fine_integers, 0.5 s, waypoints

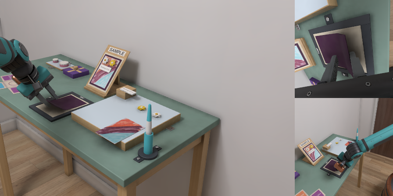R 606 472 12, 52 6 -85, -85 -10 -52, 28. Camera 200 -511 514, 60 68 -43, 76 -65 4
60572,47239,1233,-20070,17847,-5092,2811

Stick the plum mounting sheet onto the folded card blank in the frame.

60906,47403,-83,-22674,20128,-1549,4614
